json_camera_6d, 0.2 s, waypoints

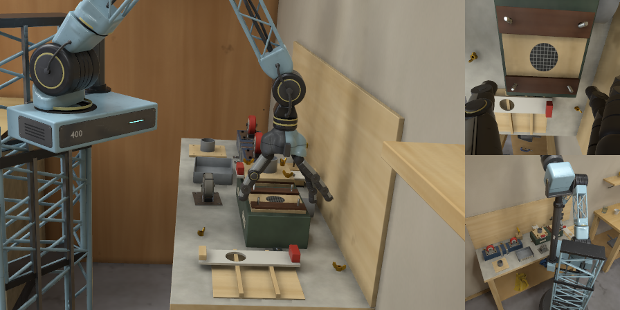R 119 101 1507, -6 95 29, 100 4 8, 152, tips 0 -91 176, 30 120 161, 0 88 179, -30 121 160. Camera 672, 6 -95 -30
{"arm": {"position": [0.119, 0.101, 1.507], "rotation": [-0.062, -0.297, 0.953, 0.996, 0.036, 0.076], "gripper": 0.152, "thumb": [0.000, -0.091, 0.176], "index": [0.030, 0.120, 0.161], "middle": [0.000, 0.088, 0.179], "ring": [-0.030, 0.121, 0.160]}}

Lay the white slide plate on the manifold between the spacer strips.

{"arm": {"position": [0.119, 0.096, 1.505], "rotation": [-0.062, -0.297, 0.953, 0.996, 0.036, 0.076], "gripper": 0.152, "thumb": [0.000, -0.087, 0.176], "index": [0.030, 0.124, 0.157], "middle": [0.000, 0.086, 0.179], "ring": [-0.030, 0.125, 0.157]}}
